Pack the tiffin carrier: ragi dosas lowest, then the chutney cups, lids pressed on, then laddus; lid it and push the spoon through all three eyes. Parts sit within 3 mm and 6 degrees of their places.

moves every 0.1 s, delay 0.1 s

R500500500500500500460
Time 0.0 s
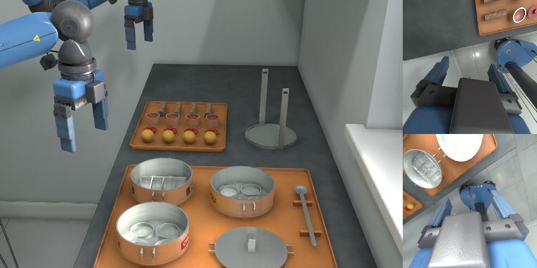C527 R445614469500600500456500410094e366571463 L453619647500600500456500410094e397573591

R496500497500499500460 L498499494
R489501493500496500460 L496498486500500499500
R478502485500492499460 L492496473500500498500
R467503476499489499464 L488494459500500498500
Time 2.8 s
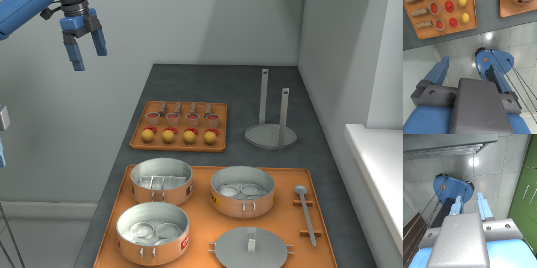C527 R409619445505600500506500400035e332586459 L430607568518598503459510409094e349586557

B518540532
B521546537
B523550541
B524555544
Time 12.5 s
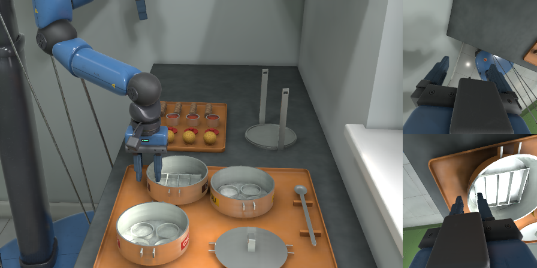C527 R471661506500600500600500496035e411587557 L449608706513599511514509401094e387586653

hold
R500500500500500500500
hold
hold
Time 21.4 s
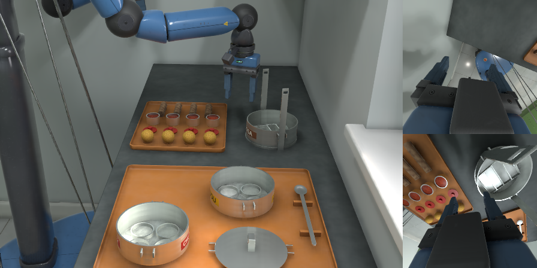C527 R531640582499600498594500466061e453577566 L450608706513599511514509401094e387586653

R489494519500518501500
R488494519499518501500
R488494519499518500500
R488494519500519500500
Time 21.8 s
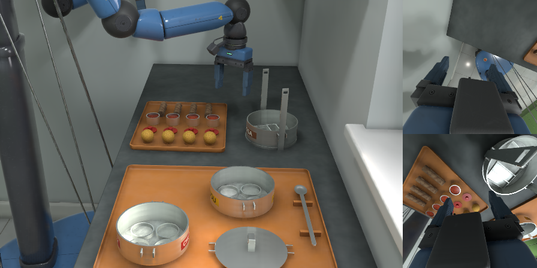C527 R525637591498600498578500438085e450578568 L450608706513599511514509401094e387586653

R488493519500519500500
R488493519500518501500
R488494519500518501500
R488494519500518501500
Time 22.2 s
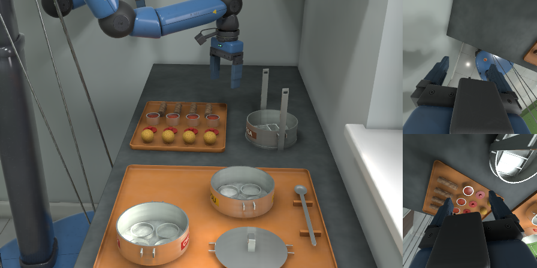C527 R520634600497600498558500418085e448579571 L449608706513599511514509401094e387586653

R488494519500519501500
R488494519500519500500
R488494519500518500500
R488493519500518501500
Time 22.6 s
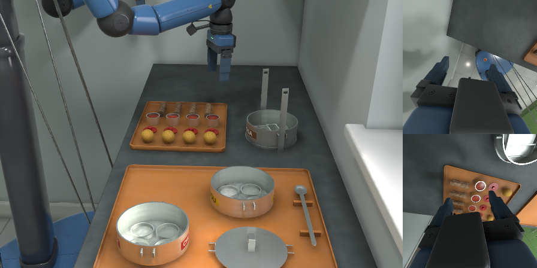C527 R515631608496600498532500405085e446579573 L450608706513599511514509401094e387586653

R488493519500518501500
R489494518500518500500
R490495516500516500500
R493496512501511501500
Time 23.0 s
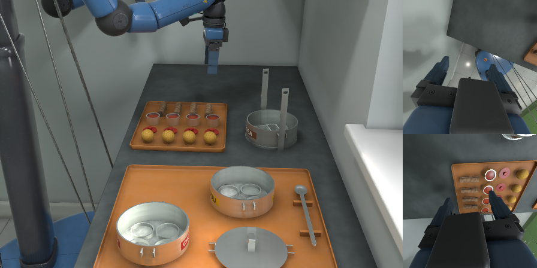C527 R509628617495600499505499400085e444579576 L449608706513599511514509401094e387586653

R496497507501507500500
R498499503
R499500501500501500500
hold
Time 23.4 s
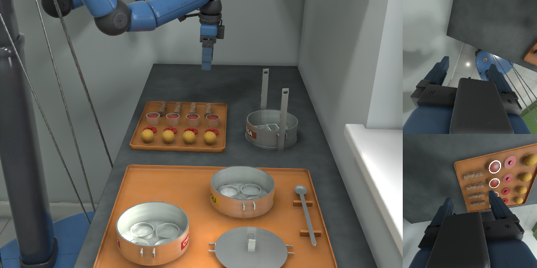C527 R507627620495600501492500400085e444579577 L449608706513599511514509401094e387586653

hold
R500502500 L500502500
R500507500e501507500 L500507500e500507500
R500514499e501516500 L500514500e501516500
